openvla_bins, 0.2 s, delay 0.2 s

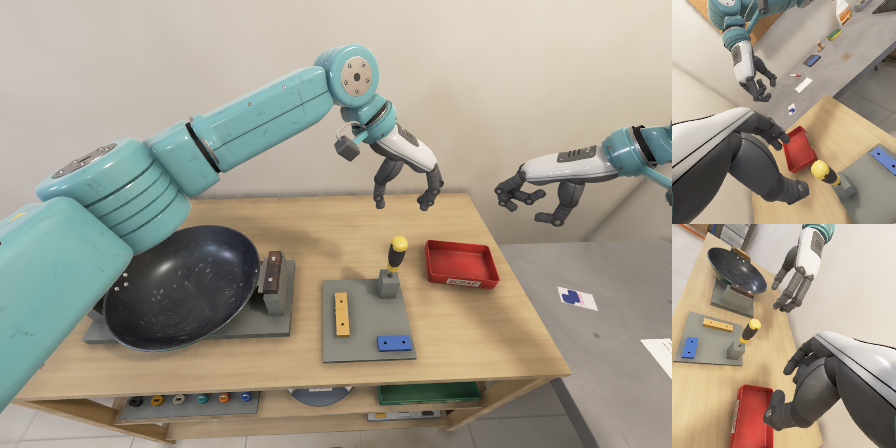R 318 -14 465, -1 70 72, -80 -43 41, 15, tips 17 25 107, 17 67 108, 6 43 74. L 114 -39 473, 0 70 71, -100 3 -3, 59, tips 15 -11 124, 24 -85 126, 6 -84 125. Base. Head -3 46. Camera 625, 0 -70 -72

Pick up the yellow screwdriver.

128 128 128 128 128 128 34 128 124 127 128 128 127 128 128 128 128 129 129 128 128 128 160 128 128 128 128 128 128 128 128 128 128 128 128 128 128
